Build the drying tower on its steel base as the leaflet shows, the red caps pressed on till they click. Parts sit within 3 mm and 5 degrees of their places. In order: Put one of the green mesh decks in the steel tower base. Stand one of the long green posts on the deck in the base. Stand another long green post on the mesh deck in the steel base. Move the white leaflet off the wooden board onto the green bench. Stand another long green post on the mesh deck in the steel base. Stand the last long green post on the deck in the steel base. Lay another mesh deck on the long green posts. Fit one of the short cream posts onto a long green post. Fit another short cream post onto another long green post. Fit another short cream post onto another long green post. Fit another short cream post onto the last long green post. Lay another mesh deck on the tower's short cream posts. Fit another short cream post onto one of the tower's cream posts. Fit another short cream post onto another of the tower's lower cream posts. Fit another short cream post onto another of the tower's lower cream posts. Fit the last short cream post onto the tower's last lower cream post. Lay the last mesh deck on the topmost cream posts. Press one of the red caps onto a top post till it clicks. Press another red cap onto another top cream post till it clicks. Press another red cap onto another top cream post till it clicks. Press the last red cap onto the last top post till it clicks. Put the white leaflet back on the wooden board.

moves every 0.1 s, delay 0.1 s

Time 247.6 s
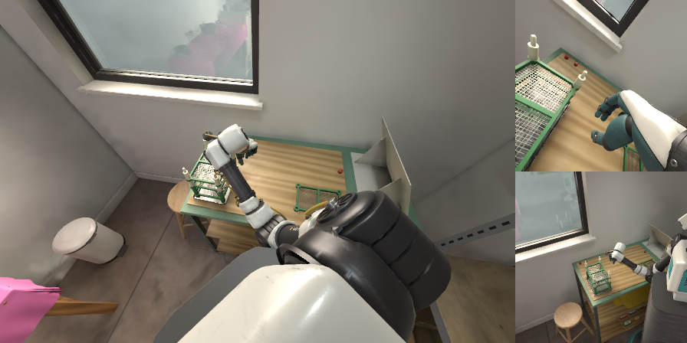C551 R488634374497600499531502595025t515527625i524566625m507567626r490540566l479539559e514626291 E460552

R547521495500520499500
R545521494500519499500
R546520493500519499500
R545519492500520500500
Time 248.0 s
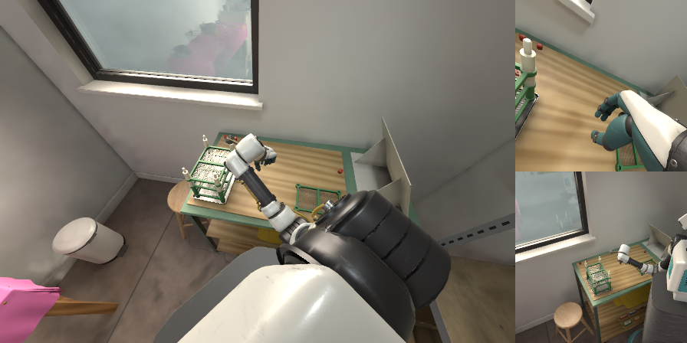C551 R508643372498600499555502583025t515527625i524566625m507567626r490540566l479539559e531628290 E460552

R544519491500520500500
R543518490500519499500
R542518488500520499500
R540516488500519499500
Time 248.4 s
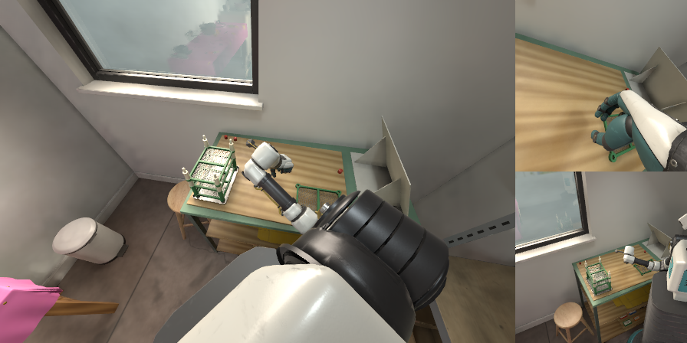C551 R526651369498600500576502565025t515527625i524566625m507567626r490540566l479539559e549627289 E460552

R540516487500519499500
R539515487500519499500
R538514487500520499500
R537513487499520499500
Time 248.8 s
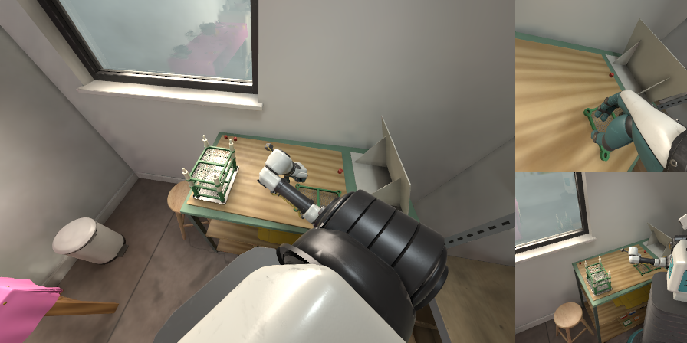C551 R542658364499600501591501542025t515527625i524566625m507567626r490540566l479539559e564622287 E460552

R536513487499520500500
R534512486500520500500
R533512486500519499500
R531511487499519499500
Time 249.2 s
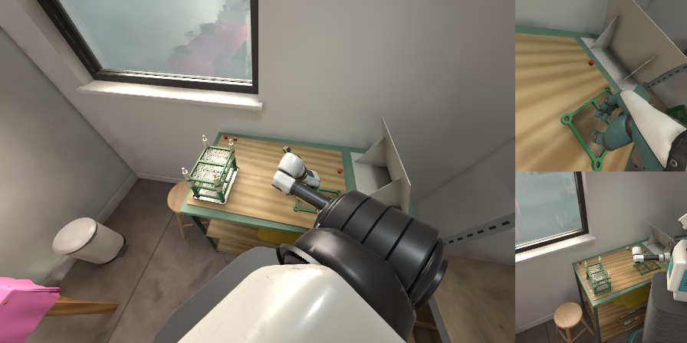C551 R556664358499600501599501515025t515527625i524566625m507567626r490540566l479539559e578614288 E460552

R530511488499519499500
R527510489500519500500
R524510489500518500500
R518509491500513500500
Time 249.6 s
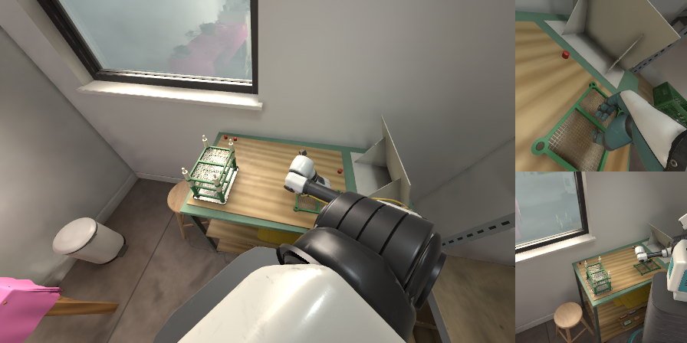C551 R569669353500600501599501489025t515527625i524566625m507567626r490540566l479539559e587605290 E460552

R513508493499508500500
R507505496
hold
R499499500
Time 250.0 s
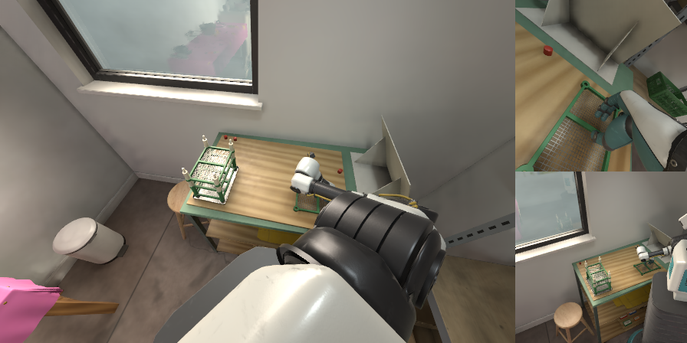C551 R574672351499600500598501479025t515527625i524566625m507567626r490540566l479539559e590600291 E460552

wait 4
R498499501
hold
hold
hold
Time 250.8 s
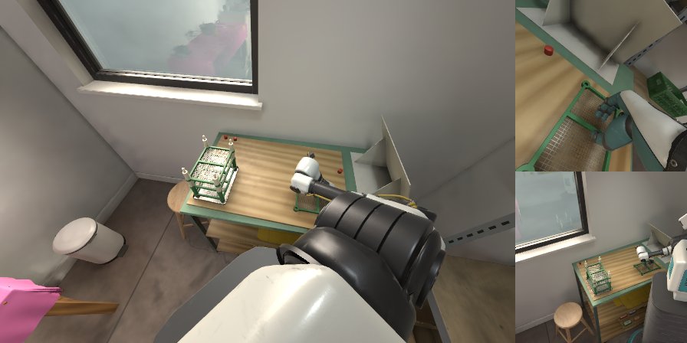C551 R573672351499600500598501479025t515527625i524566625m507567626r490540566l479539559e590601291 E460552

R498507500500501499500
R498514500
R498517500
R498513501t500506500i500495500m500494500
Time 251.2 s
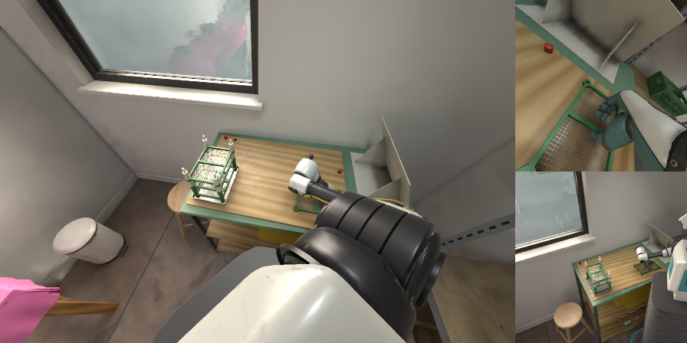C551 R573676351500600500598500478025t515527625i524566625m507567626r490540566l479539559e587605289 E460552

R498509500
R499504500t500506500i500495500m500494500
R499501500t500506500i500494500m500494500
R500501499i500495500m500494500
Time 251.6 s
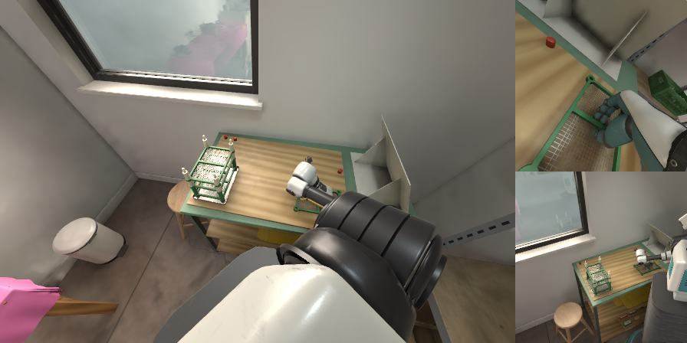C551 R573680352500600500598500478015t514532625i524561625m507561626r490540566l479539559e583609288 E460552

Rt501507500m499498500
Rt501507499i499500499m499500499
Rt501507499
Rt501505498i499496499m500495498
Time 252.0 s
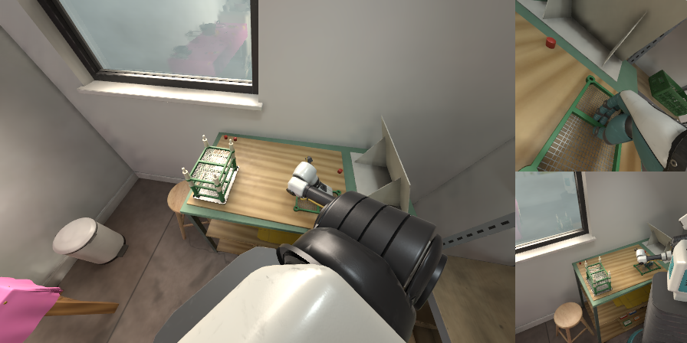C551 R573680352500600500598500479008t514536625i524559626m506559626r490540566l479539559e583609288 E460552

Rt501508497i499492498m500492497r500500497l500500498
Rl501500497
Rm500494498r500500497
R498497499i499495499r500500497l501501498
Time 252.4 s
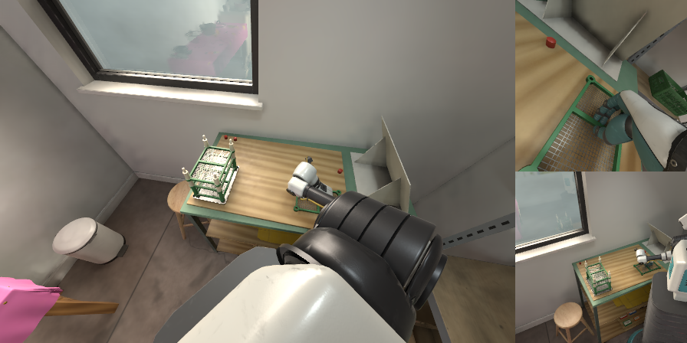C551 R573680352500600500598500478006t514537625i524558625m507558625r490540564l479539558e583609288 E460552

R497489500t501509498r500500497l500500498
R493484505500497499500
R488483510500493499500r500500497l500500498
R480485514500488500500
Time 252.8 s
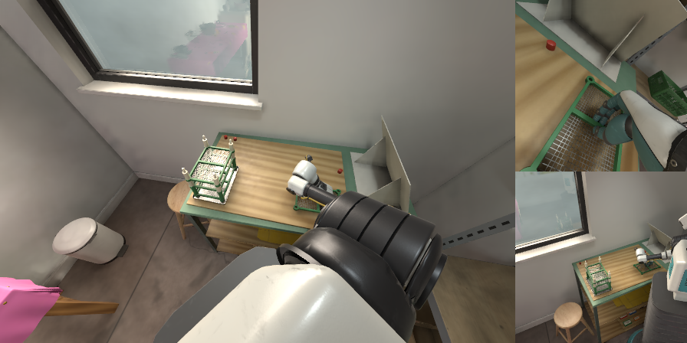C551 R572677352500600500598500480006t514536625i524557626m507557626r490540561l479540555e584608289 E460552

R473483519500483500500
R469482523500481500500t501509497r500501499l500501498
R465480525500480500500
R463478525500480500500
